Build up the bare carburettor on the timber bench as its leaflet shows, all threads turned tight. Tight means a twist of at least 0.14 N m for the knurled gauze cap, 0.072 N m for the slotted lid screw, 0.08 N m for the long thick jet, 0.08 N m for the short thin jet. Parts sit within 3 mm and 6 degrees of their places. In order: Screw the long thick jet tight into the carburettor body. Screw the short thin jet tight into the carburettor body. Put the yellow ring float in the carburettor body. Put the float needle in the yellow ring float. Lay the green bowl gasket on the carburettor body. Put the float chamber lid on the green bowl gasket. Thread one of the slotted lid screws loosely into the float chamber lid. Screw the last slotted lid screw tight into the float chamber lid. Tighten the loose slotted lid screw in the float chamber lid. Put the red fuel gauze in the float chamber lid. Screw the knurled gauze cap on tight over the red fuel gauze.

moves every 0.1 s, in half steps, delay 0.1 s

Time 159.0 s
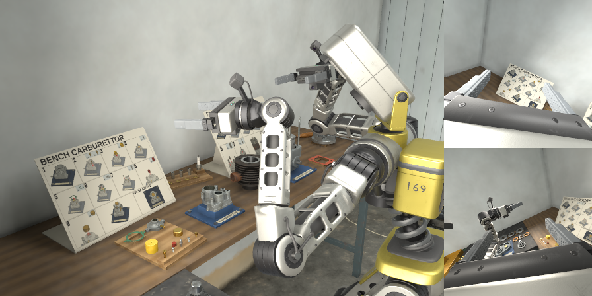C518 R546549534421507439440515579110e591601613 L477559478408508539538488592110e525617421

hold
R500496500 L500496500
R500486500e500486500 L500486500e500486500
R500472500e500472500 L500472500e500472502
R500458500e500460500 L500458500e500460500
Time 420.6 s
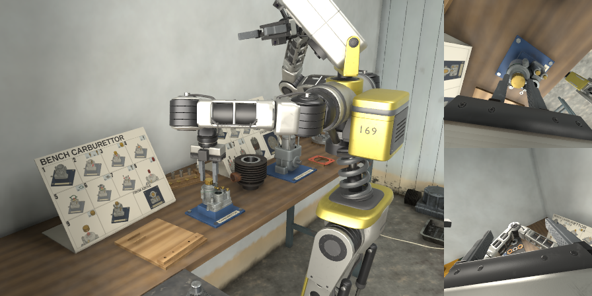C518 R519517554421507439441515579110e564569633 L484639562500600500596500472036e475562494

L500500500500384500500
L500500500500386500500
L500500500500384500500e500498498
L500500500500384500500
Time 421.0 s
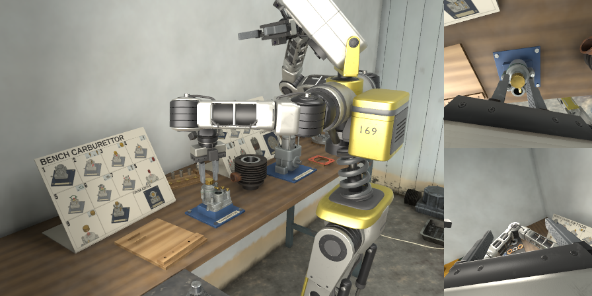C518 R519517554421507439441515579110e564569633 L484639562500600500577500564036e475563494

L500500500500386500500
L500502500500386500500e500498500
L500502500500384500500
L500500500500384500500
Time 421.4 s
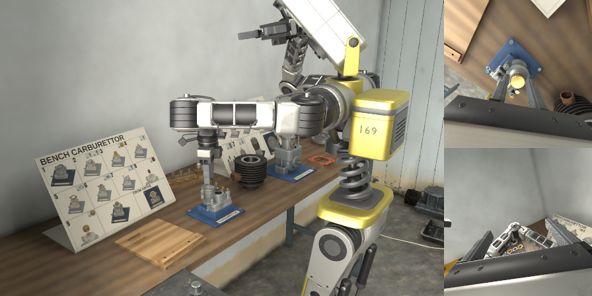C518 R519517554421507439441515579110e564569633 L484639562500600500511500599036e475563494

L500500500500384500500
L500500500498386500500e500498502
L500500500498394500500
L500500500500434500500
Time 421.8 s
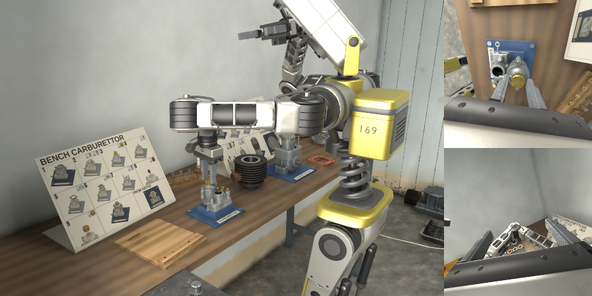C518 R519517554421507439441515579110e565569633 L484639562500600500431500572036e475563494

L500502500500476500500
hold
L500500500
L500500500500508500464
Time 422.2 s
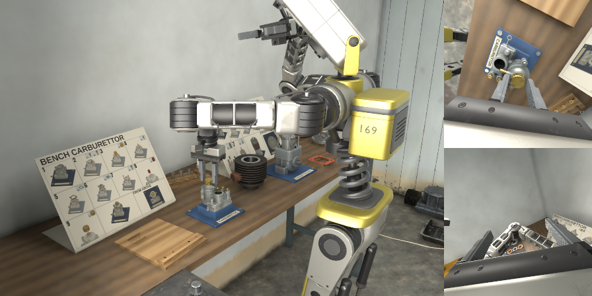C518 R519517554421507439441515579110e565569633 L484639562500600500412500548036e475563494

L500500500500548500500
L500500500500592500500
L500500500500612500500
Re500498500 L500500500500616500500e500494500
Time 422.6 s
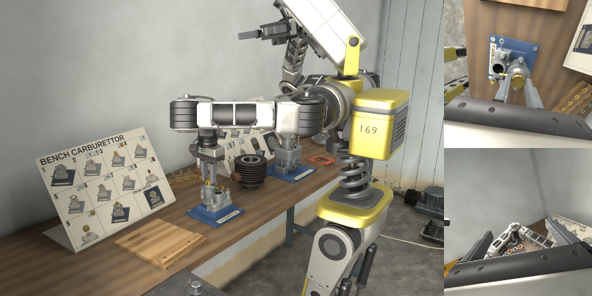C518 R520517554421507439441515579110e565569633 L484639562500600500435500576029e475563494

L500500500500616500500
L498500500500616500500
L498500500500616500500
L498500502500614500500e500496500
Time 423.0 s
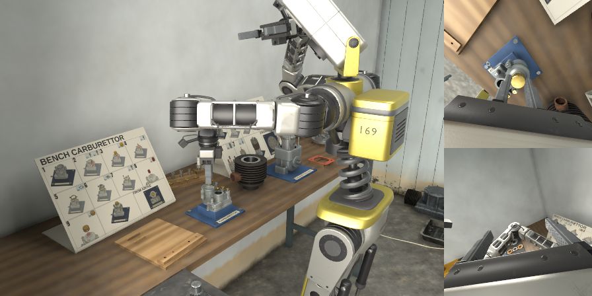C518 R519517554421507439441515579110e565569634 L484639562500600500517500599029e475563494

L498500502500614500500
L500500502500616500500
L500500502500616500500
L500500502500616500500e500496500
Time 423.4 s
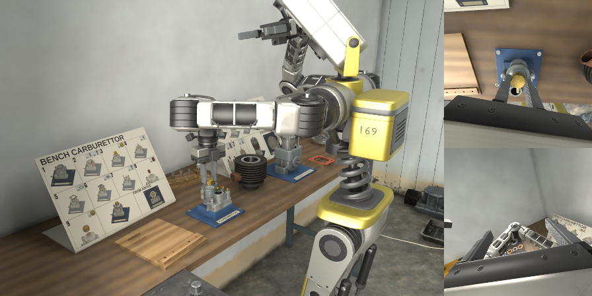C518 R520517554421507439441515579110e565569634 L484639562500600499586500551029e475563494

L500500502500616498500
L500500502500616498500
L500500502502614500500e500498498
Re496502494 L500500502502614500500
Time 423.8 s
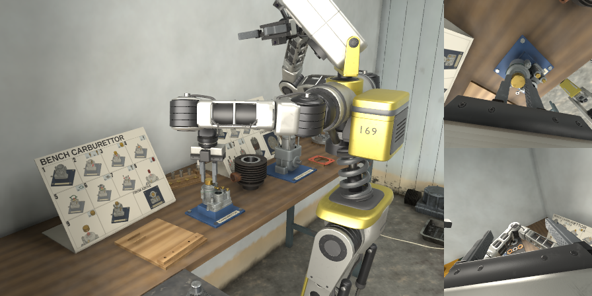C518 R519517554421507439441515579110e565569634 L484639562500600499590500456029e475562494

L500500502500616498500
L500500502500616500500e500498500
L500500502500616500500
L500500502500616500500
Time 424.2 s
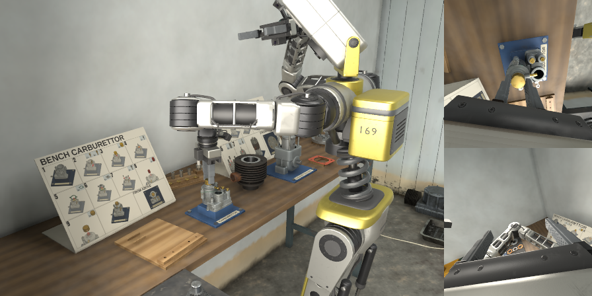C518 R519517554421507439441515579110e564570633 L484639562500600500535500406029e475562494

L500500502500616500500
L502500500500616498500e500496500
L500500500500614498500
L500500500500614500500
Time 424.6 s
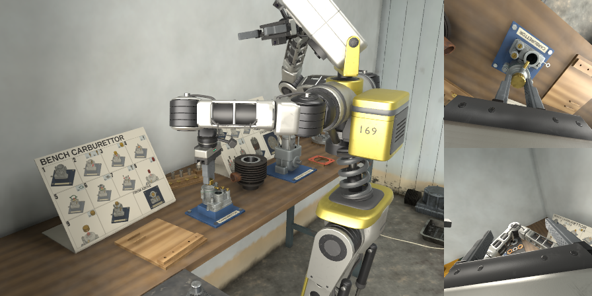C518 R519517554421507439441515579110e564570633 L484639562500600500441500419029e475562494

L500500500500616500500
L500500500500608500500
L500500500500566500500e500496500
L500500500500524500500
